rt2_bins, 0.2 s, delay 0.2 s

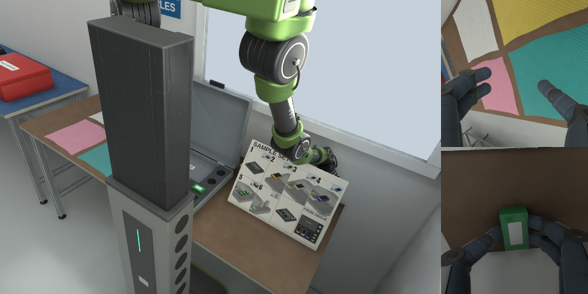R 558 -403 24, 8 6 -100, -3 100 6, 26, tips 0 -21 144, 12 22 146, -12 22 146. L 247 548 185, 29 51 -81, -37 -72 -59, 60, tips 0 39 146, 12 -38 147, -12 -38 147. Base. Camera -558 -476 982, 70 40 -59, 55 -83 9

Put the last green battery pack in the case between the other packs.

0 128 128 137 132 125 128 232 128 128 128 128 128 128 128 128 128 128 128 128 128 128 128 134 128 128 128 128 128 128 128 128 128 128 128 128
